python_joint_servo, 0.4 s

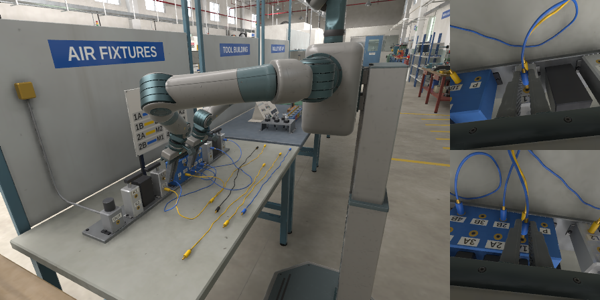R joints 79 8 -104 86 -122 71 -93, 673 45 934, 36 1 -93, -1 100 1, 13. L joints 90 35 -122 101 -120 53 -99, 674 212 933, 35 -1 -94, 1 100 -1, 13. Torso joints 853. Base. Camera -47 1017 1448, 44 -83 -35, -89 -45 -5
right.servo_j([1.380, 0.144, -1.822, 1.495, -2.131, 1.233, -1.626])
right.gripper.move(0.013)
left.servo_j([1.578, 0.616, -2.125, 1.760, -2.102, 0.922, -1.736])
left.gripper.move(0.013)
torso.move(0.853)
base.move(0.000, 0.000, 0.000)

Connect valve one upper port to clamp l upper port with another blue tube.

right.servo_j([1.379, 0.125, -1.819, 1.415, -2.114, 1.208, -1.684])
right.gripper.move(0.000)
left.servo_j([1.574, 0.591, -2.117, 1.683, -2.052, 0.899, -1.797])
left.gripper.move(0.000)
